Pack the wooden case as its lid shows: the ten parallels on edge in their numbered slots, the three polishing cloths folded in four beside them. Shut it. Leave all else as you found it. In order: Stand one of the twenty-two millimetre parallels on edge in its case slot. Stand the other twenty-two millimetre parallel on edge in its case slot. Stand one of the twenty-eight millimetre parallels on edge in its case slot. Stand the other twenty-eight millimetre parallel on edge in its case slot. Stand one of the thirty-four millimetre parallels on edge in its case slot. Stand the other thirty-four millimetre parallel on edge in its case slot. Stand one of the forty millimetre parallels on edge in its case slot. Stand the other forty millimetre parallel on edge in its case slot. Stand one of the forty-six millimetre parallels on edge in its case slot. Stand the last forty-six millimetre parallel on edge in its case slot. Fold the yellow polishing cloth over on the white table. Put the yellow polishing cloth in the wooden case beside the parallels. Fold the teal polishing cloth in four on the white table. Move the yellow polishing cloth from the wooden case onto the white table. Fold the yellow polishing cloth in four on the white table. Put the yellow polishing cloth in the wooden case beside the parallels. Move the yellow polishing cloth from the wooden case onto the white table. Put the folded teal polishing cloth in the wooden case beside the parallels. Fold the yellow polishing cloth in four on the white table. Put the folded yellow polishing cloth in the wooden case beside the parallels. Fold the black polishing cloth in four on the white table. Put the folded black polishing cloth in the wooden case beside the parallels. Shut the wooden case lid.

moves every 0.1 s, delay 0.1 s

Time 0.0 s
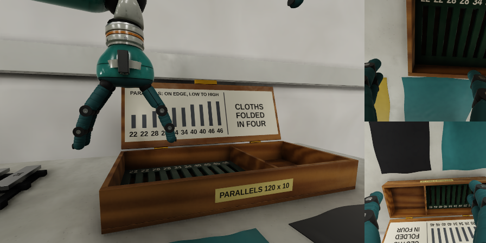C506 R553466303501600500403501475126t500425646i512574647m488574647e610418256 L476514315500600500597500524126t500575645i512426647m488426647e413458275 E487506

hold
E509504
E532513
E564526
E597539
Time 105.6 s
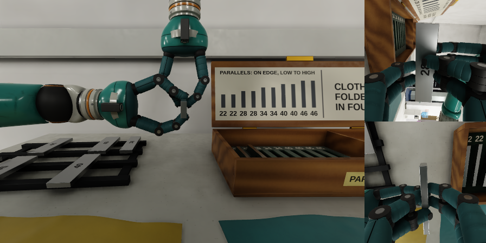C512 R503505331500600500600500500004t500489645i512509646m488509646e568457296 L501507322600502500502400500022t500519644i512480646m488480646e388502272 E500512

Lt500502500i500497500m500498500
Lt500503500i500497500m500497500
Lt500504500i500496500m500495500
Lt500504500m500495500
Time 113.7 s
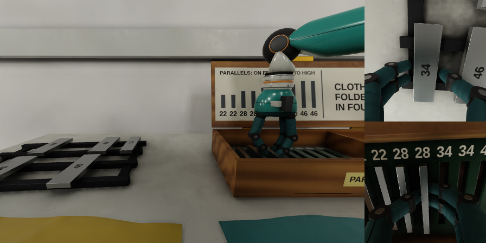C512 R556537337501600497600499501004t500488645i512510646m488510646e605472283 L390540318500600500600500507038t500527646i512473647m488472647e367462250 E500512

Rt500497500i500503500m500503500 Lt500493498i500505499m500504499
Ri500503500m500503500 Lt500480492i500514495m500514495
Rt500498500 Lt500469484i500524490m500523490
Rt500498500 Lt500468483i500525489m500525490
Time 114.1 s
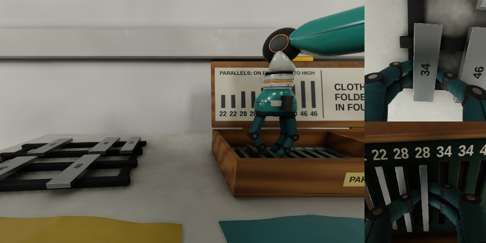C512 R556536337501600497600499501010t500485645i512513646m488513646e605472283 L390540318500600500600500506029t500523647i512477648m488476647e367462250 E500512

Li500526489m500525490
Lt500468482i500527488m500526489
Rt500498500
hold
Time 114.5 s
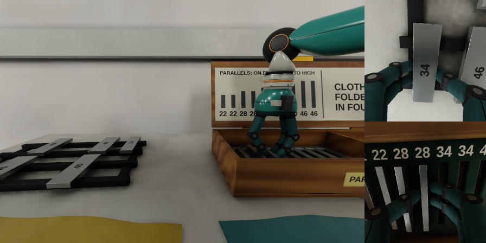C512 R556536337501600497600499501013t500484645i512514647m488514647e605472283 L390540318500600500600500506027t500521645i512477647m488477647e367462250 E500512

hold
hold
hold
R500501500
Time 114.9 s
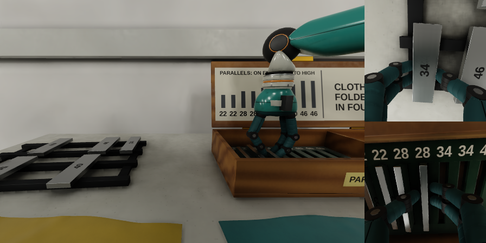C512 R556536337501600497600499501014t500483645i512514647m488514647e605472283 L390540318500600500600500506027t500521645i512477647m488477647e367462250 E500512

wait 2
Rt500500501
Rt500500501
hold
Rt500500499 L500499500
L500498500
R501498500 L500495500
R501495500 L500490499t500473488i500523491m500523491
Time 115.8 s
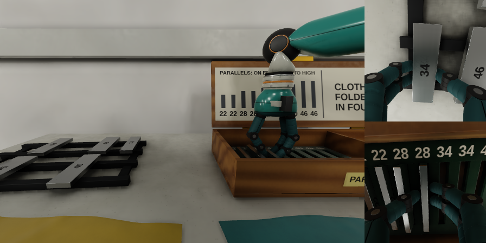C512 R556537337501600497600499501013t500484644i512514647m488514647e605472283 L390540318500600500600500507027t500521645i512477647m488477647e367462250 E500512

R500491499t500500501 L502485499t500474488m500522491
R499487499 L505482500500500499500t500471486i500525490m500524490
R499482498t500498501i500503500m500503500 L511480501501500496500t500468484i500527488m500527489
R498478497 L520480502501501493500
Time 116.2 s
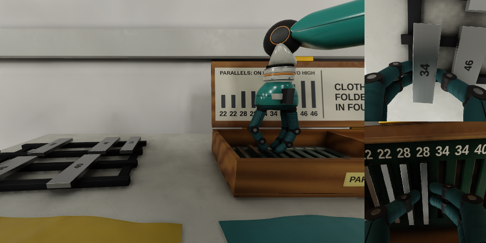C512 R556532336501600497600499501013t500484645i512514647m488514647e605471283 L391533318502600500600498507028t500521645i512477647m488477647e367460249 E500512

R497473496501500501500t500496500i500505500m500505500 L529481502501501490500
R496470496502500501500 L537482502501501487500
R493470496t500496500i500504500m500504500e498483500 L540482502501500486500
R487473496501501500500 L539482502501500487500
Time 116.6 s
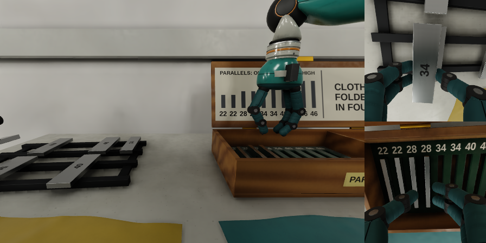C512 R554520335500600499600500501022t500480645i512519647m488519647e606466282 L405525318518598501598482505027t500521645i512477647m488477647e367459249 E500512

R482477496 L538483502501501486500
R476482496 L538484503501501485500
R472485497 L536487503501501485500
R470487498 L533491502501501484500e502502505
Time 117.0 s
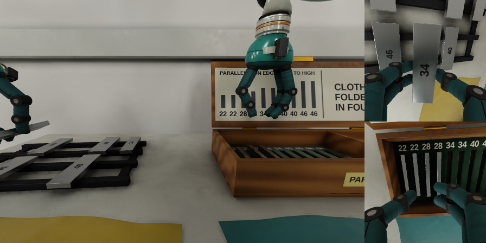C512 R545510333500600500600500500026t500478645i512521647m488521647e602460284 L423518319538592502592462504027t500521645i512477647m488477647e368459251 E500512

R469488497 L532494502501501483500e501503503
R467487497 L532494502501500482500
R467488497 L531495502501500482500
R468487497 L531496502501501482500
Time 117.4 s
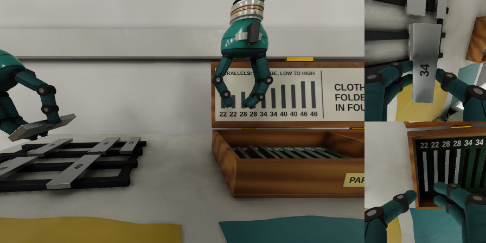C513 R530506337500600500600500501026t500478645i512521647m488521647e592459294 L437517322560580503579439505027t500521645i512477647m488477647e369463254 E500512

R469488497 L532496502501501482500
R469489498 L532496502501501483500
R470490498 L532496502501501483500
R473493498 L531496502501501482500
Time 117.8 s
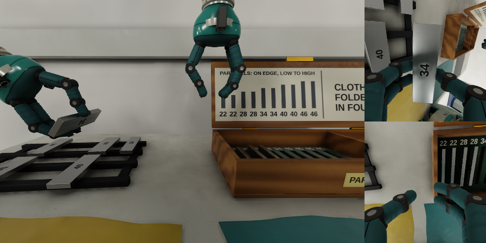C513 R516501336500600500600500501026t500478645i512521647m488521647e580456298 L451515323579561503561421503027t500521645i512477647m488477647e370469256 E500512

R476497498 L531496502500500482500e505520509
R478500499e482496503 L532496502500500482500e507522510
R482501500 L533497502501501483500
R486500500 L532497502501501483500
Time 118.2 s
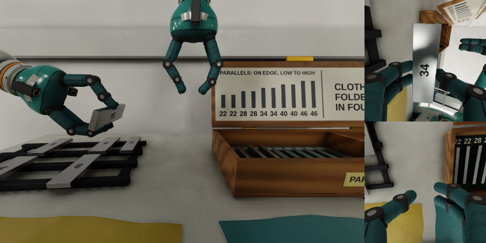C512 R507498331500600500600500500026t500478645i512521647m488521647e571454295 L467511321593537501537407502027t500521645i512477647m488477647e372477259 E500512

R491501500 L532497502501500483500
R495501500 L533497502501500483500
L533497501501501484500
L531497501501501488500
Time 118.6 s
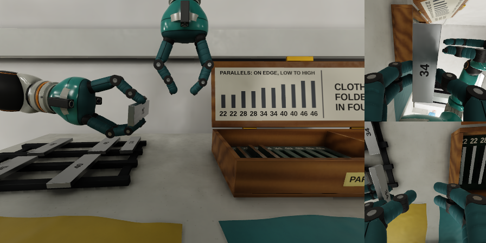C512 R503499332500600500600500500026t500478645i512521647m488521647e567453295 L481509322599512500512401500027t500521645i512477647m488477647e377492263 E500512

L530498501500500492500
L529499500500500496500e515510512
L527500499e513504512
L522499500e511502510
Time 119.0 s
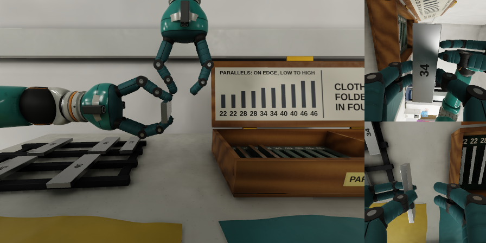C512 R503499332500600500600500500026t500478645i512521647m488521647e567453295 L494508322600502499502400500027t500521645i512477647m488477647e385501268 E500512

L516499500e508502507
L509500500e504501504
L504500499t500469485i500528488e501500502
Le500499500
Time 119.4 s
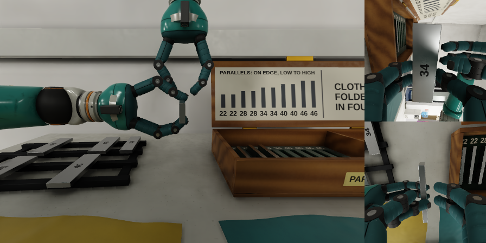C512 R503499332500600500600500500026t500478645i512521647m488521647e567453296 L500508322600502499502400500027t500521645i512477647m488477647e388502271 E500512

hold
hold
hold
hold
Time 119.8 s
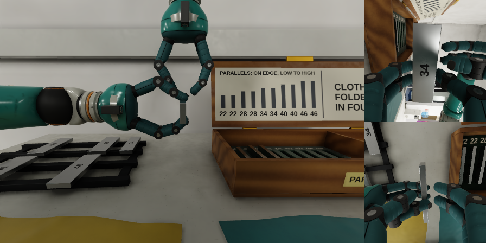C512 R503499332500600500600500500026t500478645i512521647m488521647e567453295 L500509322600502499502400500027t500521645i512477647m488477647e388502271 E500512

R499501499
R499503499i500499500m500499500
R499508499m500500499
R500512498m500499500
R500513498t500505499i500496499m500496499
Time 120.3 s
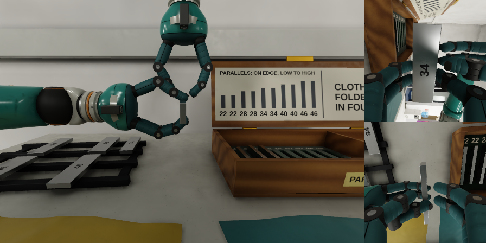C512 R503500331500600500600500500025t500478645i512520647m488520647e567454296 L500508322600502499502400500027t500521645i512477647m488477647e388502271 E500512

R500511499t500502500i500499500m500499500
R500507500t500507498i500494499m500495499
R500504500t500499501i500501501m500501501
hold
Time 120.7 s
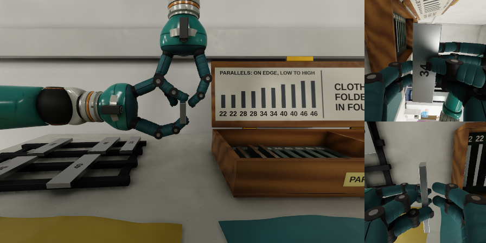C512 R503505331500600500600500500020t500481645i512518646m488518646e568457296 L500508322600502499502400500027t500521645i512477647m488477647e388502271 E500512

Rt500497501
Ri500501500m500501500
hold
Rt500504500i500495500m500495500
Rt500505500i500494500
Rm500495500
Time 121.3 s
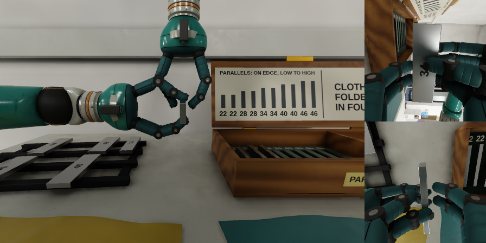C512 R503506331500600500600500500021t500480645i512518647m488518647e568457296 L500508322600502499502400500027t500521645i512477647m488477647e388502271 E500512

Rt500505500i500494500m500494500
Rt500505500i500494500m500494500
Rt500505500i500494500m500494500
Rt500499500i500497500m500494500
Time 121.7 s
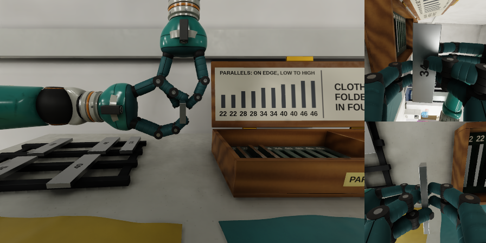C512 R503506331500600500600500500008t500486646i512511647m488512647e568457296 L500508322600502499502400500027t500521645i512477647m488477647e388502271 E500512

Rt500507497i500494497m500494497
Rt500520490i500485492m500485492
Rt500531482i500477487m500478487 L500499500
Rt500532480i500476487m500476487
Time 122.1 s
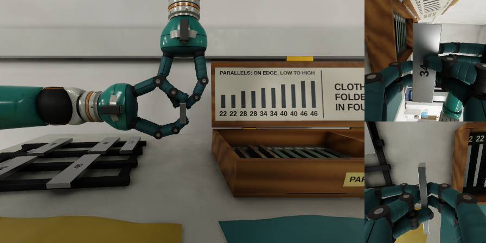C512 R503506331500600500600500500005t500487645i512509646m488509646e568457296 L500508322600502499502400500027t500521645i512477647m488477647e388502271 E500512

Ri500476487m500476487
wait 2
L500500500t500484494i500515495m500514495
Lt500499500i500501500m500501500
Lt500501500i500499500m500499500
Lt500503500i500498500m500498500
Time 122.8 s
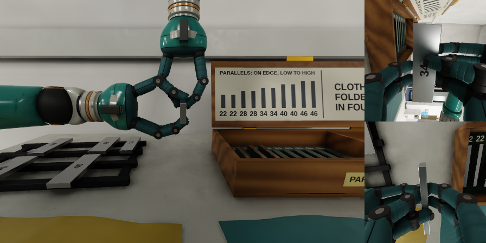C512 R503506331500600500600500500003t500488645i512509646m488509646e568457296 L500508322600502499502400500030t500522645i512476647m488475647e388502271 E500512

L500500500t500503500i500497500m500497500
Lt500507500i500495500m500495500
Li500495500m500495500
Li500498500m500497500
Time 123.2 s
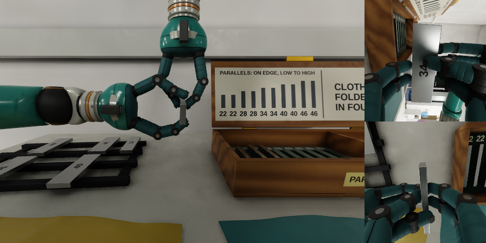C512 R503506331500600500600500500003t500488645i512509646m488509646e568457296 L500508322600502499502400500039t500527646i512471647m488471647e388502271 E500512

Lm500500499
Lm500501500
Lm500501500
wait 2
L499500500
R501499500 L496500500
R503499500 L490500500
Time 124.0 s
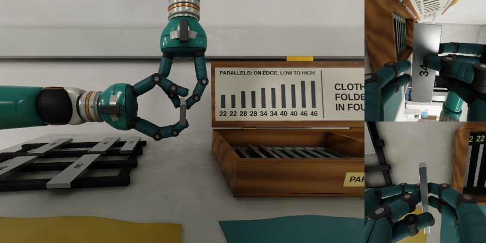C512 R503506331500600500600500500003t500488645i512509646m488509646e568457296 L500508322600502499502400500043t500530646i512470647m488470647e388502271 E500512

R505499500 L484500500
R507499500 L479500500
R509499500 L477500501500500501500
R511499500 L479500503500499505500
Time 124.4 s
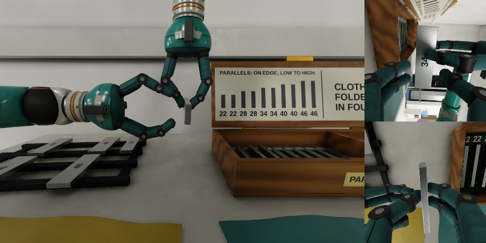C512 R505506331500600500600500500003t500488645i512509646m488509646e570457296 L493509323600502500502400500043t500530646i512470647m488470647e385501268 E500512

R514500500 L483500506500500509500
R517501501 L489500509499500512500
R520502503 L492501511499499515500
R523504503 L493501511499499517500
